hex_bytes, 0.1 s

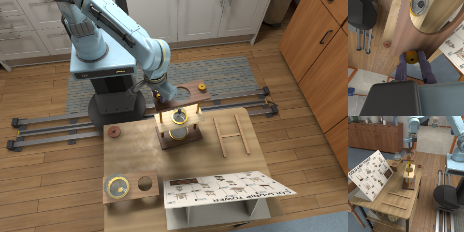R -58 673 473, -1 100 0, 77 0 -64, 23. Base. Camera 1742, 0 87 50, 100 0 0

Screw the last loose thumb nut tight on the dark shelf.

80E808800800801935CAB800800800
